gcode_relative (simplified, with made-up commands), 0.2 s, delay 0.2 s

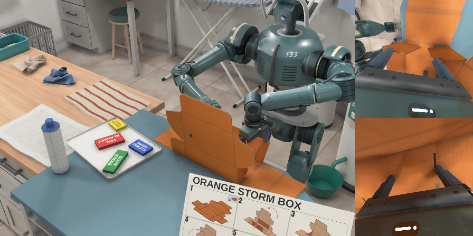R 496 -74 16, 6 -1 -100, -4 -100 0, 108. L 449 112 107, -14 2 -99, 97 -18 -15, 105. Base. Camera 1574 720 1086, -63 -55 -55, -64 77 -4

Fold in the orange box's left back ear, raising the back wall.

T1 G91 G1 X0.0 Y0.0 Z0.0 A0.0 B0.0 C0.0 S109.5
T2 G91 G1 X3.4 Y-1.4 Z-3.3 A0.3 B-0.2 C-0.6 S91.8
